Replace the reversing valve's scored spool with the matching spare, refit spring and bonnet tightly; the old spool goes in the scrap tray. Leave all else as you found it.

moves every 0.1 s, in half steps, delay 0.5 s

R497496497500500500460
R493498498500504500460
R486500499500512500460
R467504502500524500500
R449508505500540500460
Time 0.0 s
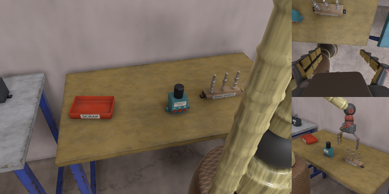C541 R633626433501600500595499530132e589504354

R428512509500556500460
R411516514500572500460
R398518514500582500463
R394520513500586500500
R394520515500588500500
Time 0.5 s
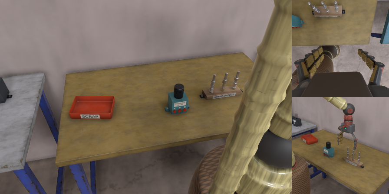C541 R627627434501600500599499512113e588504354

R393520517501588502500
R391522515501588502500
R391522515501588502500
R391522515501590502500
R393522517501590502500
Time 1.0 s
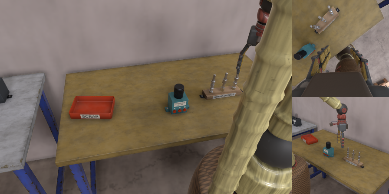C541 R604632438502600500586498449072e583504355

R393520517501588502500
R395522517501588502500
R397522516501588502500
R398522517501586502500
R408518514503576503500
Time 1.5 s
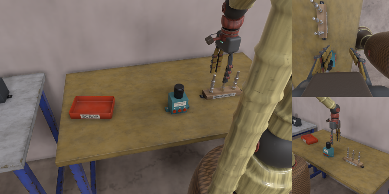C541 R572640444502600499512499401067e574507362

R425514512503562503500
R448508508501544502500
R468504506501528502500
R486502502500516503500
R497498500
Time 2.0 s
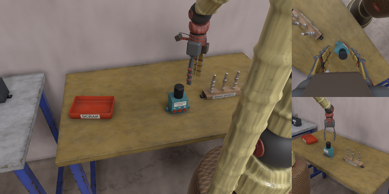C541 R545646449501600499439500421067e564511370

hold
hold
hold
hold
hold
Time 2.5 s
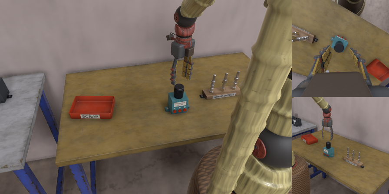C541 R536648451500600499421500438067e561513373

R504496499
R506494498
hold
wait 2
R503506500
R503518503502500499500
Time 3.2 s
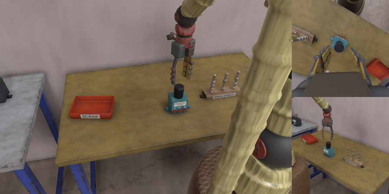C541 R536647451500600499422500438067e561512373

R504534505
R505544506
R505548503
R504548502
R504546499
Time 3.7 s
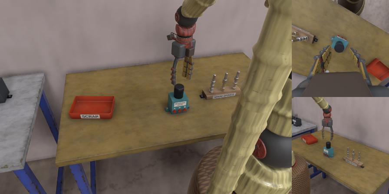C541 R537649451500600500422500438067e561513373

R503544497
R503534497
R503522497
R502508499
R502500499
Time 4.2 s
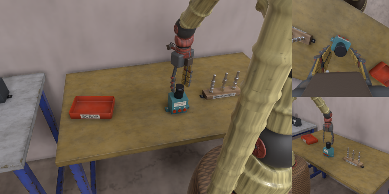C541 R537662452501600500422500438067e559519382

hold
R502496499500500500467
hold
hold
hold
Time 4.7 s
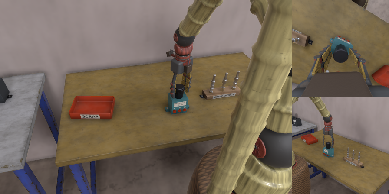C541 R537668452500600500422500438067e558522385

hold
hold
hold
hold
hold
hold
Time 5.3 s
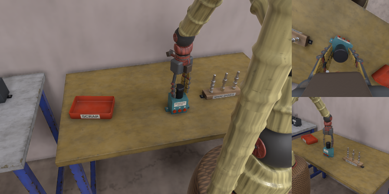C541 R537668452501600500422500438050e558522385

hold
hold
hold
hold
R504498499501470502500
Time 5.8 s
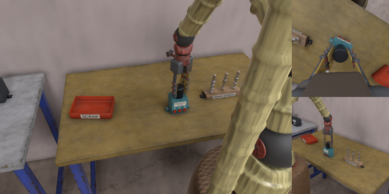C541 R537668452501600500422500438044e558522385

R504496499501436502500
R503496500498406501500
R503496500498390501500
R503496500498384501500
R502496499500384503500
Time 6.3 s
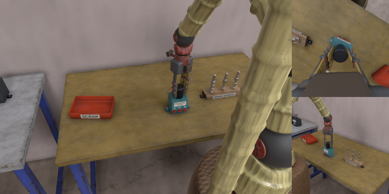C541 R537668452500600500423500437044e558522385

R502496499498386501500
R502496499498388501500
R502496499498388501500
R503496497498386501500
R502496496498386501500
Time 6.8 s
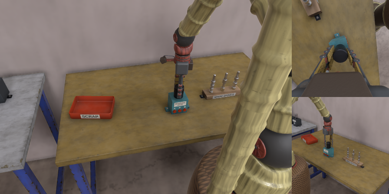C541 R537668452501600501501501400044e558521385

R502496496498388501500
R502496496498388501500
R502496496498386501500
R502496496498386501500
R503496495498388501500
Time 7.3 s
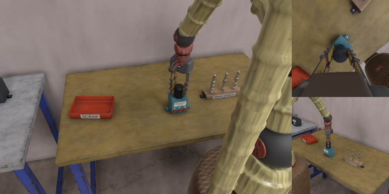C541 R537668453500600501592500460044e558521384

R505496496497388500500
R505496496497386500500
R505496496497386500500
R505496496497388500500
R506496498497388500500
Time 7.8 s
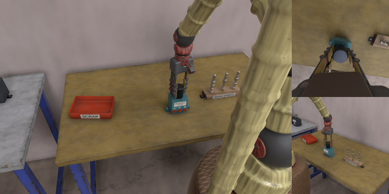C541 R536668453500600501581499559044e558521384

R506496498497386500500
R504496499497386500500
R504496499497388500500
R506496500497388500500
R504496502497390500500
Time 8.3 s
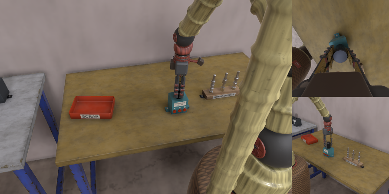C541 R536668452500600501489499599044e558521384

R504496502499402498500
R504498502502422499500
R504498502502454499500
hold
hold
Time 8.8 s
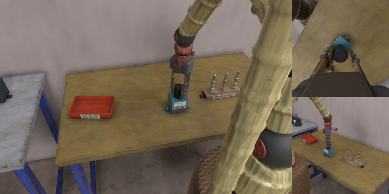C541 R536668452499600500414499550044e558522384

R503498503502500499500
R503498503502500499511
hold
hold
hold
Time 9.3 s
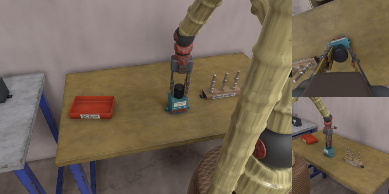C541 R537668452500600499400500505044e558522385

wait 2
R502496496500506500500
R503496497500530500500
R502496499500560500500
R503496500500588500500
R502496499500604500500
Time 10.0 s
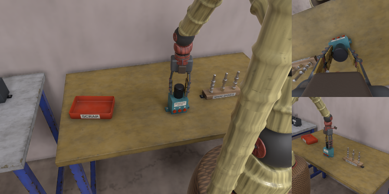C541 R537668453500600500400500505055e558522385

R503498497502612499500
R503498497502612499500
R502496499500612500500
R503496500500614500500
R503496500499614498500
